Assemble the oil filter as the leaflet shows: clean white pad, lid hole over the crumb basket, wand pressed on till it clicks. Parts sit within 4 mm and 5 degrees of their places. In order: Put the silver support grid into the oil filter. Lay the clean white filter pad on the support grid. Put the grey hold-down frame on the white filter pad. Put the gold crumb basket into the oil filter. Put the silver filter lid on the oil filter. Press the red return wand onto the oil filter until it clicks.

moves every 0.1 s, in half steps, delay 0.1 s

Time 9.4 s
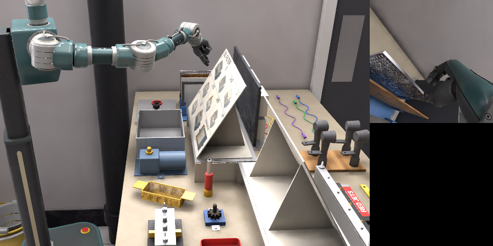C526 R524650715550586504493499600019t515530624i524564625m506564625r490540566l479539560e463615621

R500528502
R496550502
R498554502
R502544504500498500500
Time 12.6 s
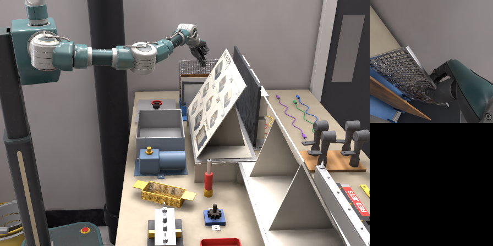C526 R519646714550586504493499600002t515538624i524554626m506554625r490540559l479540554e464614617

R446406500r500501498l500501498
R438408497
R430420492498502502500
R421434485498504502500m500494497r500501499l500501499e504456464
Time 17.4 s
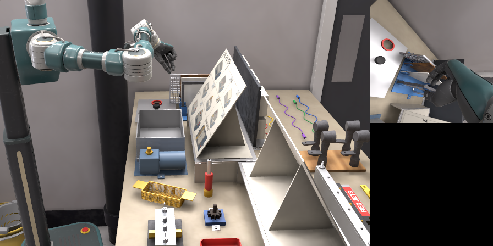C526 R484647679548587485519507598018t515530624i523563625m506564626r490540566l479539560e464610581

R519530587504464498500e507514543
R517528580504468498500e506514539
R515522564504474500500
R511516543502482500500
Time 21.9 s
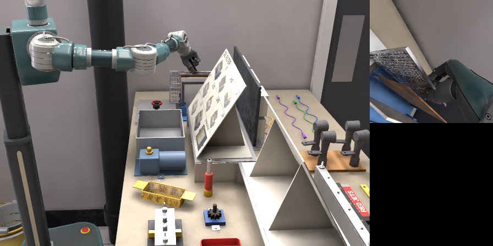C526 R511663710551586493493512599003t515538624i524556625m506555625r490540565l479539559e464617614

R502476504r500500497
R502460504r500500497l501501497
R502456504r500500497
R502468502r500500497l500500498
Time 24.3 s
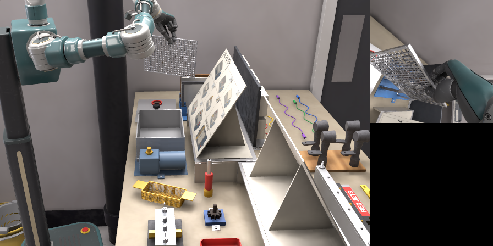C526 R484617676544588480531506595001t515539624i525555625m503555625r490543556l478542551e463592581

R491532400491538505500
R491532400491536507500
R491530400491536507500
R491530400491538505500t501528487i495484493m502485493e473500433
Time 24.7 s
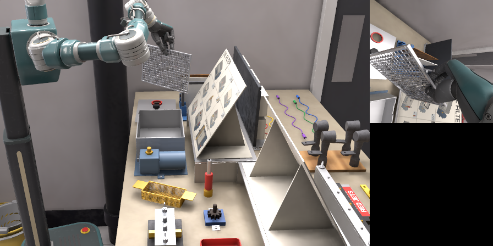C526 R481623653533588465555512583001t515539624i525555625m503555625r490543556l478542551e459594568

R491532400491538505500
R491530400491536505500m500486493
R491530400491536505500i498485493m496490495
R493530401493536505500
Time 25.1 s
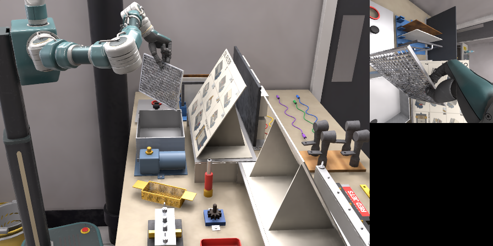C526 R478629630520586453574518564001t514539624i522555625m508555625r490543556l478542551e453596554

R494528411494534503500m498488493
R494522429494526503500
R497514457496516504500t504528486m499485492
R500506484498508502500
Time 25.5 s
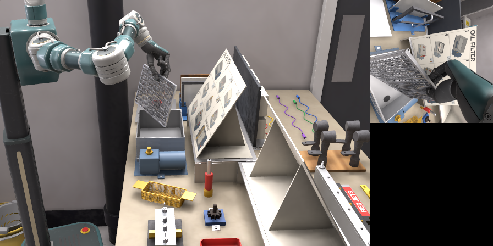C526 R476634612507585447586522546001t513539624i525554624m506556625r490543556l478542551e446599545

hold
Rm496488494
hold
hold
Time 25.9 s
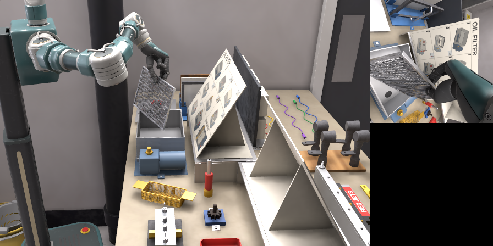C526 R476634610506584447587522544001t514539624i525553624m509556625r490543556l478542551e446599545

hold
R500500504t505528487m497486493
hold
hold
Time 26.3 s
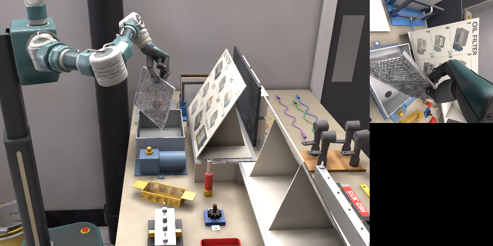C526 R475634610506584447587522544001t514539624i525553624m508556625r490543556l478542551e446599544

hold
R504510502499512492500e496492496
R506522501498522484500
R504536500498524484500
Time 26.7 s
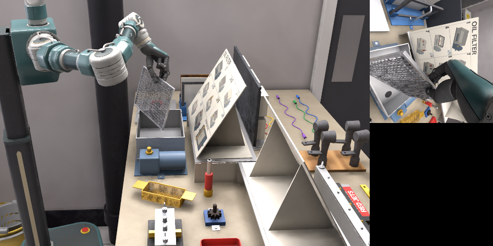C526 R476635610506584446590518539001t514539624i525553624m508556625r490543556l478542551e447599546

R500550500497522490500t506529487
R490558497499524494500
R480562496498528498500e507502509
R472558495500532500500e507486511
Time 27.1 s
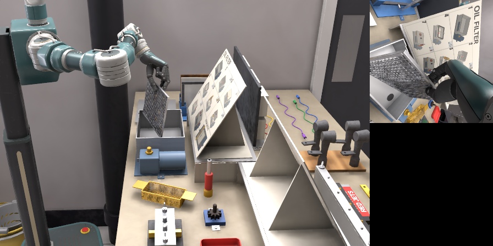C526 R474646609502583444597512522001t514539624i525554624m508556625r490543556l478542551e450602549

R468550495500534500500e508478515
R468544495500532500500e508484515
R470540497500524502500e507490513
R474532499500514502500e503488508
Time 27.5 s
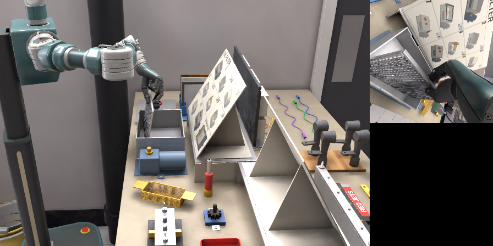C526 R467656607490583445599511499001t514539624i525554624m508556625r490543556l478542551e452599553

R480524502t507529486m497485492e500484502
R490514503e496490496
Re495496491
hold
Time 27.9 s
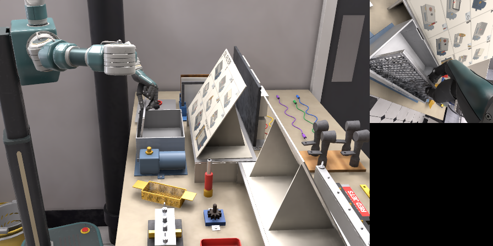C526 R463660606487583446599512495001t515539624i525554624m510555625r490543556l478542551e453597555

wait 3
Rt503515494i497493497m497492496
Rt500499500i500499500m500499500
Ri500501500m500501500
Rt500499500i501502500m501502500
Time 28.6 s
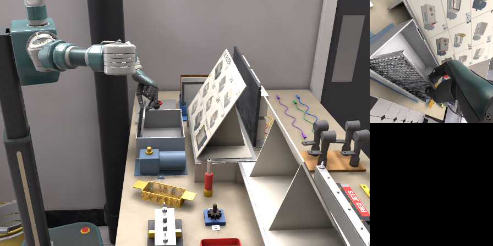C526 R463660607487583446599512495004t515536624i525554625m509556625r490543556l478542551e453597555

Rt501499500i500503500m501503500
Rt501498500i500503500m501503500
Rt501493499i500509500m499508499r500500503l500499503
R502504502t500488499i499510500m498511499r500499504
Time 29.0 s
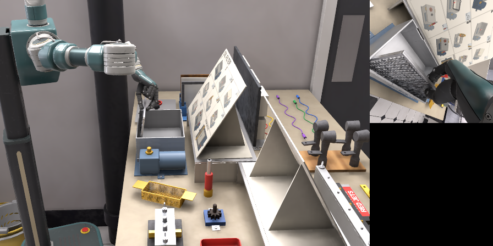C526 R463660607487583446599512495011t515534624i525559625m510560625r490542556l478542551e453597555

Rt500484500i499514501m499512500r500498507l501498506
Rt500482501i499517501m498516501l500499503
R502506502500498498500t500481501i499517501m498518501r500500504
R502512504501498494500t500482500i500520500m498518500r500500502l500500502e498492498
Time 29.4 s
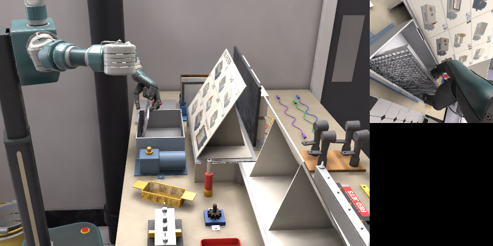C526 R463660607487583446599512495044t515516625i524575626m509576626r490541563l478540556e453597554

R504514504501498494500t500483500i500520500m499519500r500500502e498486498
R506510505500498496500t500482499i500520499m498519500e496486496
R508508503500498496500t500486498i500514498m498522498r500500502l500500502e495494491
R512510503503496494500t500491498i499508498m499511499
